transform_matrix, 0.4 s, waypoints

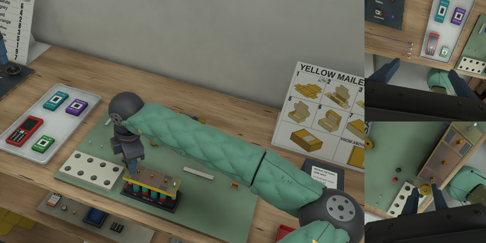R 681 6 917, 0 0 -100, -70 -71 0, 30. L 748 477 1112, 0 0 -100, 0 -100 0, 110. Camera 122 -286 1689, 70 19 -69, 33 -94 7
right matrix: 0.712 -0.702 0.002 0.681 -0.702 -0.712 -0.003 0.006 0.003 0.001 -1.000 0.917; gripper: 0.030
left matrix: 1.000 0.001 -0.002 0.748 0.001 -1.000 -0.001 0.477 -0.002 0.001 -1.000 1.112; gripper: 0.110

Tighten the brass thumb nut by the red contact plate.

right matrix: 0.201 -0.980 -0.002 0.681 -0.980 -0.201 -0.005 0.006 0.004 0.003 -1.000 0.917; gripper: 0.018
left matrix: 1.000 0.001 -0.002 0.748 0.001 -1.000 -0.002 0.477 -0.002 0.002 -1.000 1.112
